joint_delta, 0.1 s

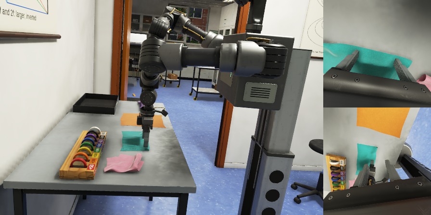R joints 118 24 -113 117 -68 18 58, 468 -168 242, 0 1 -100, -84 -54 0, 44. L joints 89 -7 -119 87 -61 0 12, 460 -18 13, 1 0 -100, -14 99 0, 95. Torso joints 800. Base. Camera 406 1113 464, -1 -97 -25, -100 -1 9

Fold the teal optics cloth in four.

R500500500499500500499500 L497503504533496482521500
